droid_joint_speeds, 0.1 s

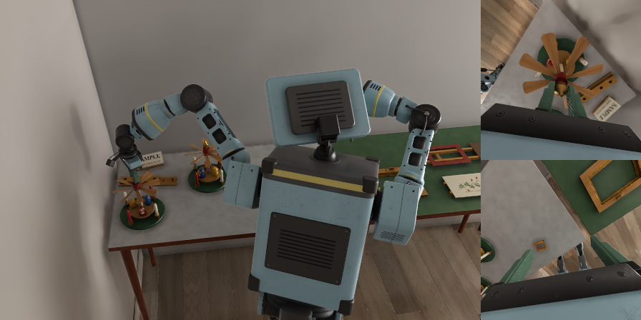R joints 137 12 -94 91 -67 91 -102, 449 0 316, 0 0 -100, 0 -100 0, 110. L joints 159 39 91 92 51 61 -157, 103 736 209, 0 0 -100, 61 79 0, 24. Torso joints 439. Base. Camera -1053 -118 1462, 72 25 -65, 31 -95 -3

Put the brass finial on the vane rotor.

[0.00, 0.00, 0.00, 0.00, 0.00, 0.00, 0.00, 0.00, 0.01, 0.00, 0.00, 0.01, 0.00, -0.01, -0.01, 0.82, 0.000, 0.000, 0.000, 0.00]
